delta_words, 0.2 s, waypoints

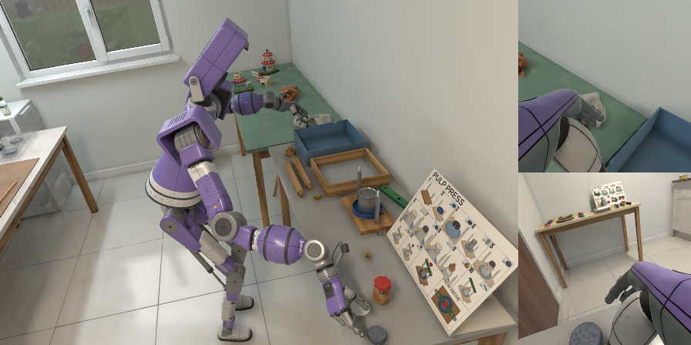R 171 935 662, 66 71 -25, -35 0 -94, 47, tips 15 4 125, 15 89 125, 6 43 74, -10 40 66. L 127 856 1836, 60 77 -25, -38 0 -93, 96, tips 15 12 123, 21 -106 124, 4 -106 125, -13 -107 122. Base. Camera 998, -7 54 84, 99 12 0

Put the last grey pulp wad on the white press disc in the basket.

R right 19 down 23 near 7 tipaway 0 open 1t500500500m500500500r500500500 L right 0 tipaway 0i500500500m500500500r500500500 B500500500
